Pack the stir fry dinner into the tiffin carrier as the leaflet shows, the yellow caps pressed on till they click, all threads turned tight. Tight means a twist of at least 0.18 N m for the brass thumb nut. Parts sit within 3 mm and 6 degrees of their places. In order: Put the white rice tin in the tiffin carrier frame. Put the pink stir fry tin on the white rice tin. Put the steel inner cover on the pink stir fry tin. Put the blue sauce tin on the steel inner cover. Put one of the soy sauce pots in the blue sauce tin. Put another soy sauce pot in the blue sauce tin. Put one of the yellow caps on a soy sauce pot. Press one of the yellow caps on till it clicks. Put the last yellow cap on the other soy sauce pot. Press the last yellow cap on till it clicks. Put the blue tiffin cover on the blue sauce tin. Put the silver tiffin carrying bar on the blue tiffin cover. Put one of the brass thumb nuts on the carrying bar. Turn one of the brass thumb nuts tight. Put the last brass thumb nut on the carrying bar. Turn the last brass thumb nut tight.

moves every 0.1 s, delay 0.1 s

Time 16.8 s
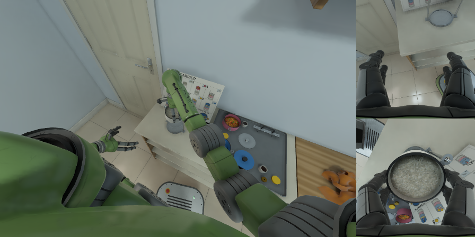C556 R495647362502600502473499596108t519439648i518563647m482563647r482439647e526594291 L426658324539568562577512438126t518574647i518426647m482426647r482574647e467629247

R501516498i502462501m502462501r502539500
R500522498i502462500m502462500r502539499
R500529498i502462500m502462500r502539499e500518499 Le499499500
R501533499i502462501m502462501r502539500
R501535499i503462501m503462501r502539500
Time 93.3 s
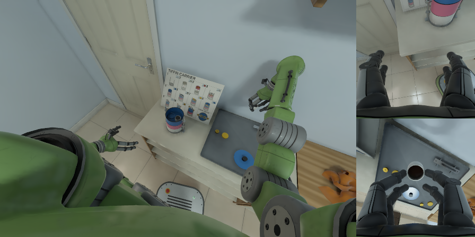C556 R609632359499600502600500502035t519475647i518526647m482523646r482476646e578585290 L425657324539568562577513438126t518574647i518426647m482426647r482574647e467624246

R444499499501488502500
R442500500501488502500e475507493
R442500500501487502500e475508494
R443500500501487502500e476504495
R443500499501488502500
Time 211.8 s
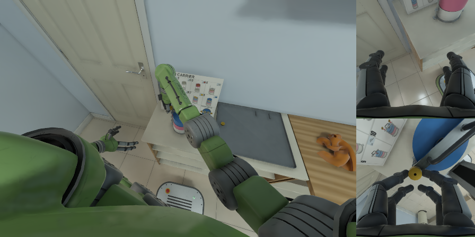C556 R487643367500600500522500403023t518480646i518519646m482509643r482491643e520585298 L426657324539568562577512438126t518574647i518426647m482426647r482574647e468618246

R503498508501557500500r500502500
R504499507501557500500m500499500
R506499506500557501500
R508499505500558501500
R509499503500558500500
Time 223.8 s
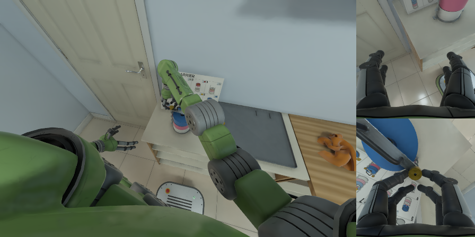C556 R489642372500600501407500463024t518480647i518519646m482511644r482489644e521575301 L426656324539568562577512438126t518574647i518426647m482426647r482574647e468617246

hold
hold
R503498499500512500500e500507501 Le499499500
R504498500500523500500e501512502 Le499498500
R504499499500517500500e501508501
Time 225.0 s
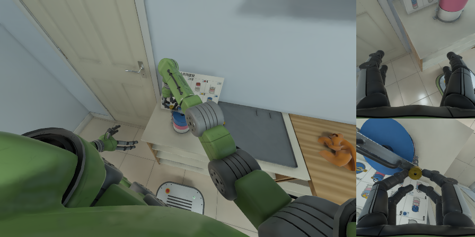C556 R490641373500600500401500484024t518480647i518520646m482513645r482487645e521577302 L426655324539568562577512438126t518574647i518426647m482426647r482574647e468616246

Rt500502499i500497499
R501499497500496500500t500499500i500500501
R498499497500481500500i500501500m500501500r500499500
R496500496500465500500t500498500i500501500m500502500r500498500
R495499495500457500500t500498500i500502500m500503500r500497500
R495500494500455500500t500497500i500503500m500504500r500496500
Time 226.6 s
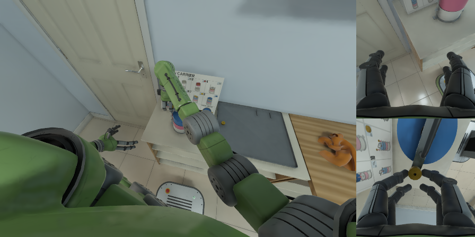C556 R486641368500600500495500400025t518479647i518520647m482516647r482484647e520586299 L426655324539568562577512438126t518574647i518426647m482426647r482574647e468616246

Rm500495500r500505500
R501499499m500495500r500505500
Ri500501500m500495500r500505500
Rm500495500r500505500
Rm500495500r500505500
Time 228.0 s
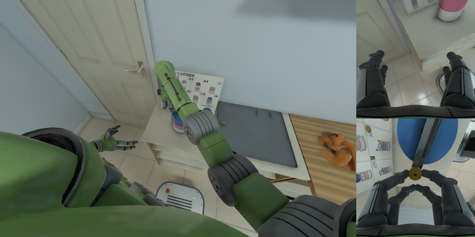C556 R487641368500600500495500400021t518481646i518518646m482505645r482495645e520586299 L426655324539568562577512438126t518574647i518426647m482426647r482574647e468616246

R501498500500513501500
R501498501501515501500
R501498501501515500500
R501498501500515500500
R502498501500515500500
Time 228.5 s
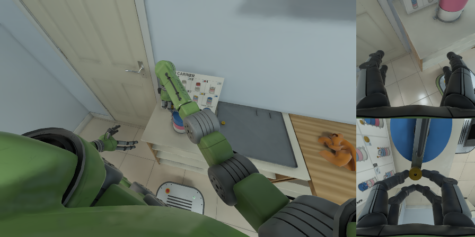C556 R487641369500600500474500403021t518482646i518518646m482505645r482495645e520584299 L426655324539568562577512438126t518574647i518426647m482426647r482574647e468616246

R502498501500515500500
R502498500500515500500
R501498499500509500500
R501498499500503500500
hold
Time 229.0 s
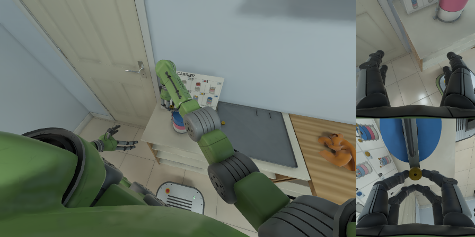C556 R487641370500600500452500412021t518482646i518518646m482505645r482495645e520582300 L426655324539568562577512438126t518574647i518426647m482426647r482574647e468616246

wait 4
R501497498
hold
hold
R501497499500506499500e499500501
R501497500500510499500
R501497500500511500500
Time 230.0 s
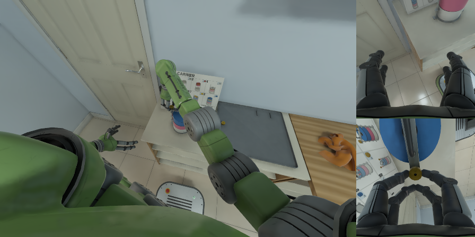C556 R487640370500600500447500415021t518482646i518518646m482505645r482495645e520581301 L426654324539568562577512438126t518574647i518426647m482426647r482574647e468615246

R501497500501511500500i499467483
R501497499501507500500t501524489i499467483
Ri499467483
Ri499467482
Ri499467482
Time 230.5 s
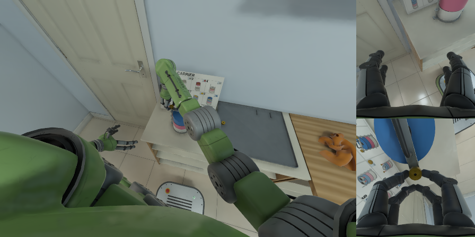C556 R487640371500600501438500422021t518481646i518518646m482505645r482495645e520581300 L426654324539568562577512438126t518574647i518426647m482426647r482574647e468615246

Ri499467482
Ri498467483
Ri498467483
Ri498467482
R501497499500502500500i498467482
R501497499499505500500i498467482
R502497499499509500500i498467482
R502497499500511500500i498467482
R502497499500511499500i498467482
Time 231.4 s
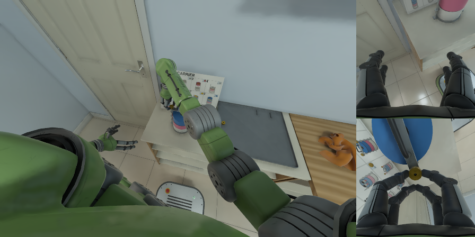C556 R488640371500600500430500428021t518481646i518518646m482505645r482495645e520580301 L426654324539568562577512438126t518574647i518426647m482426647r482574647e468615246

R501497499500507499500i498467482
R501497498500503500500i498467482
Ri498467482
R501497498i498467482
Ri498467482
Ri498467482
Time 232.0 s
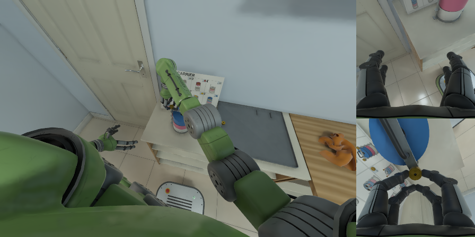C556 R488640371500600500426500432021t518481646i518518646m482505645r482495645e520579301 L426654323539568562577512438126t518574647i518426647m482426647r482574647e468615246

Ri498467482
Ri497467482
R501497498500502500500i497467482
R502497498500507500500i497467482
R502497498500511500500i497467482
R502497498500508500500i497467482
Ri497467482
Ri497467482
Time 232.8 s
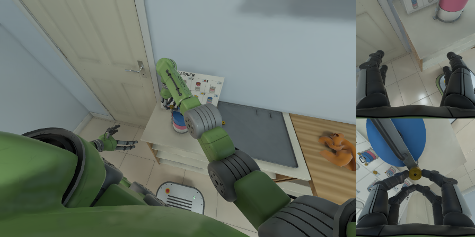C556 R488640372500600500420500440021t517481646i518518646m482505645r482495645e521579301 L426654323539568562577512438126t518574647i518426647m482426647r482574647e468615246

Ri497467482
Ri497467482
Ri497467482
Ri497467482
Ri497467482
R501497498500502499500i496467482
R501497498500507499500i496467482
R502497498500512500500i496467482
R502497498500510500500i496467482
Ri496467482
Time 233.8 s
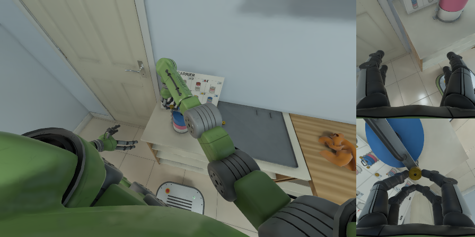C556 R489640372500600500414500448021t517481646i518518646m482505645r482495645e521578301 L426654323539568562577512438126t518574647i518426647m482426647r482574647e468615246

Ri496467482
Ri496467482
Ri496467482
Ri496467482
Ri496467482
Ri496467482
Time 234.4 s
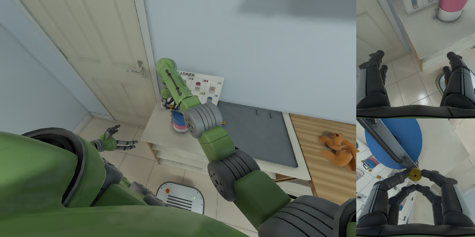C556 R489640372501600500413501450020t519482646i518518646m482505645r482495645e520578301 L425654324539568562577512438126t518574647i518426647m482426647r482574647e468615246

Rt500519492i497474488m500476486r500524486
R500498499500499501500t500506498i499491497m500491496r500509496
R499498500t500499500i500501500m500501500r500499500
R499498500500499501500t500499500i500501500m500501500r500499500
R499499500500496500500t500499500i500501500m500501500r500499500
R498500498500479500500t500499499i500502499m500502499r500498499
R497499495500462500500t500496500i500505500m500507500r500493500
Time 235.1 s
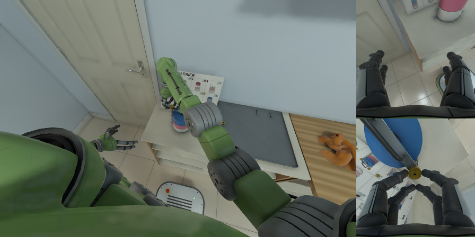C556 R488640373500600500417500444026t519478647i518520646m482507646r482492646e520578302 L426654324539568562577512438126t518574647i518426647m482426647r482574647e468615246

R497500492500453500500t500493500i500508500m500515501r500485501
R498500492500455500500t500503500i500499501m500500501r500501501
R499500494500472500500m500497501r500503501
R500499497500490500500t500505500m500495500r500505500
R501499498t500505500i500495500m500495500r500505500
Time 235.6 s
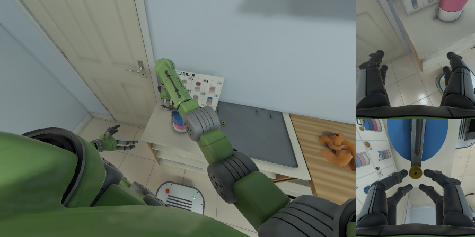C556 R486640370500600500470500405028t519479646i518522647m482512647r482488647e520582300 L426654324539568562577512438126t518574647i518426647m482426647r482574647e468615246

Rt500505500i500495500m500495500r500505500
Rt499500500i500494500m500495500r500505500
Ri500500499m500495500r500505500
Rt500511496i500486495m500488494r500512494
Rt500521492i500473488m500476486r500524486
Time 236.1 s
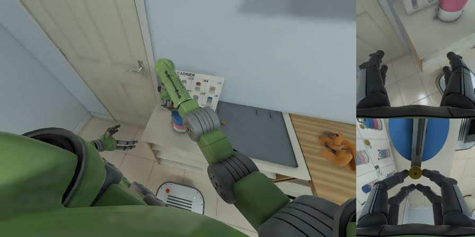C556 R486640370500600500470500405025t518479647i518520647m482507647r482493647e520582300 L426654324539568562577512438126t518574647i518426647m482426647r482574647e468615246

Rt500527487i500465481m500468477r500532477
Rr500531479
Ri500465481
Rm500469479
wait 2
R501499499500505500500
R502499500500511500500
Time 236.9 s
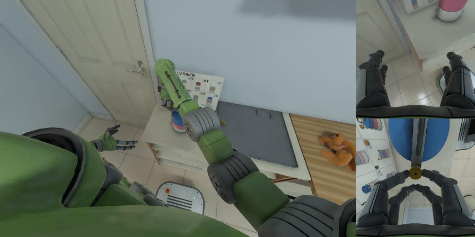C556 R486640370500600500469500405021t518482646i518519646m482505645r482495645e520582300 L426654324539568562577512438126t518574647i518426647m482426647r482574647e468615246

R502499500500513500500
R502499500501512500500
R501499499501508500500
hold
Rt502525488i499464481
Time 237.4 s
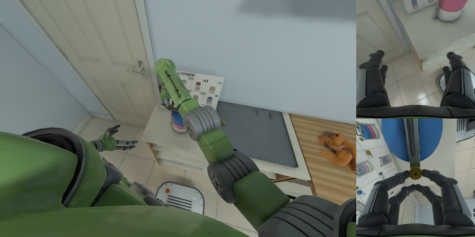C556 R487640371500600501453500412021t517482646i518519646m482505645r482495645e520581300 L426654324539568562577512438126t518574647i518426647m482426647r482574647e468615246

Ri499464481
Ri498464481
Ri498464481
Ri498464481
Ri498464481
Rt501520492i498472488m500476486r500524486
Rt500507498i499490497m500491496r500509496
Rt500499500i500501500m500501500r500499500
Ri500501500r500499500e499509503
Rt501499500i500501500m500501500r500499500
Rt500499499i500502499m500501499r500499499
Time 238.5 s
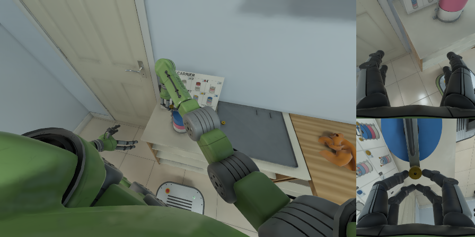C556 R487640371500600501453500412026t517479647i518521647m482507646r482493646e520583301 L426654324539568562577512438126t518574647i518426647m482426647r482574647e468615246

Rt500495500i500505500m500507500r500493500
Rt501491499i500508500m500515500r500485500
Rt501494500i500505500m500515501r500485501
Rt501499500i500501500m500511501
R501498499t500503500i500498500
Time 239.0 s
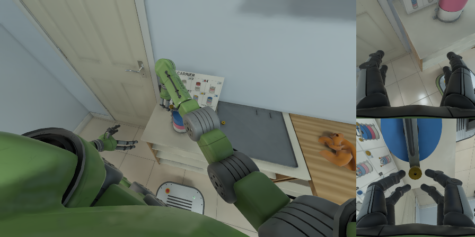C556 R487640371500600500452500412040t518472646i518527646m482522647r482478646e520583301 L426654324539568562577512438126t518574647i518426647m482426647r482574647e468615246

R501488499t500503500i500497500r500498500e499498502 Le499499500
R501477498t500502500e499491502
R501471498r500499500e499485503
R501471498e499483504
R501476498
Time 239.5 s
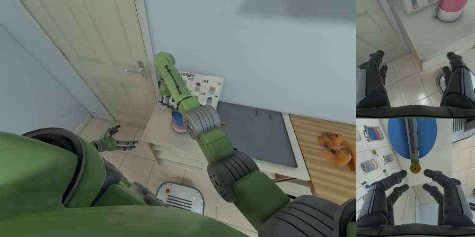C556 R487632371500600501453501412034t518475646i518525646m482524647r482476647e520581301 L426655324539568562577512438126t518574647i518426647m482426647r482574647e468616246

R501482499
R501492499
hold
R501499498
hold
hold
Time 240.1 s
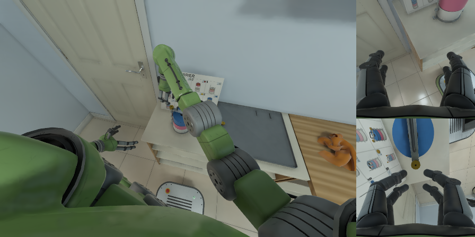C556 R487626371500600501452500412033t518475646i518525646m482524647r482476647e520576301 L426656324539568562577512438126t518574647i518426647m482426647r482574647e468616246

hold
hold
hold
R501500498
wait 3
R513498505500509500500t500498500i500502500m500503500r500497500
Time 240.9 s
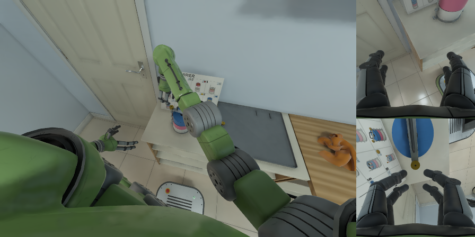C556 R487626371500600501452500412033t518475646i518525646m482524647r482476647e520576301 L426656324539568562577512438126t518574647i518426647m482426647r482574647e468616246

R526496512500519500500
R537495516500526500500i500502500r500498500e517495511
R542495516500530500500e519497511
R543494514500531500500e521496511
R543494512500531500500e521496508
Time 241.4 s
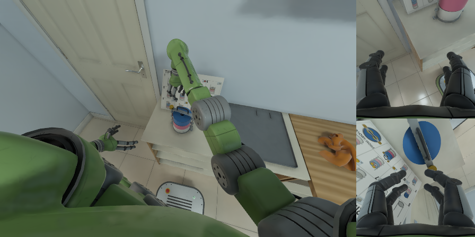C556 R505624379500600500417500444037t518473646i518527646m482527647r482473647e528573306 L426655324539568562577513438126t518574647i518426647m482426647r482574647e468615246

R543495509500531500500e521499506
R543494506500531500500e522499505
R544494504500531500500
R544495502500531500500e522500501
R542499499500529499500e520504500
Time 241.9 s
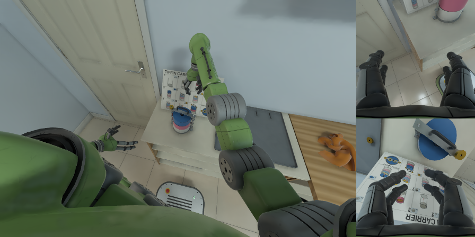C556 R526621383500600500400500494037t518473646i518527646m482527647r482473647e538573308 L426655324539568562577512438126t518574647i518426647m482426647r482574647e468615246

R540503497500527499500
R541514495500528500500
R542526493500529500500
R541533492500528500500
R540536490500527500500
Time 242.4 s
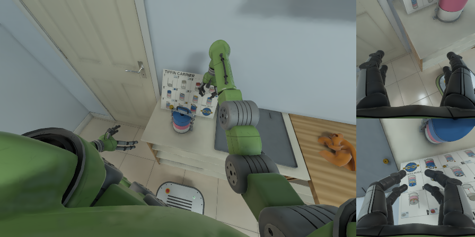C556 R551631381500600500414500551038t518473646i518527646m482527647r482473647e551580304 L425655324539568562577512438126t518574647i518426647m482426647r482574647e468615246

R539538488500526500500
R538538487500526499500
R537537485500525499500e516527488 Le500499500
R537537484500525500500
R537537482500525500500
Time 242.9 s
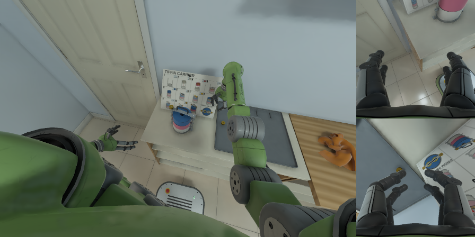C556 R571652374500600499448500585038t518473646i518527646m482527647r482473647e561593298 L425655324539568562577512438126t518574647i518426647m482426647r482574647e468615246

R536535482501524499500
R531531483501521499500
R526526485500517500500
R518519488500512500500
R511511492500508499500
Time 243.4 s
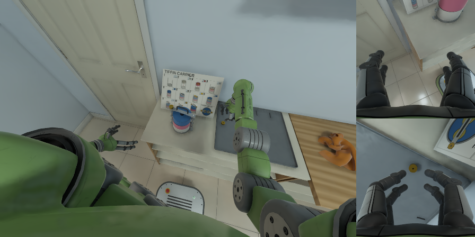C556 R587668366499600500481500598038t518473646i518527646m482527647r482473647e567602292 L425654324539568562577513438126t518574647i518426647m482426647r482574647e468615246

R505505495500504499500
hold
R500499499
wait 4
R499499500
hold
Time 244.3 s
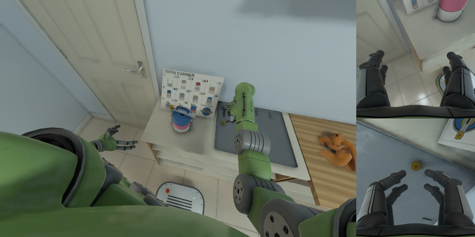C556 R588669366500600499485501599038t518473646i518527646m482527647r482473647e568602291 L425654324539568562577513438126t518574647i518426647m482426647r482574647e468615246

R499499499
hold
hold
R500512499e501499501 Le500494500
R501525499501500500500
R501528499
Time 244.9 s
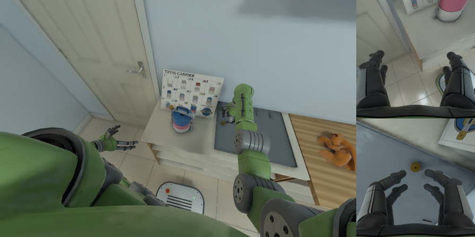C556 R588675366500600500485500599038t518473646i518527646m482527647r482473647e568604292 L425656324539568562577513438126t518574647i518426647m482426647r482574647e468614246

R500524499
R500516499
R500511499
R500505499
hold
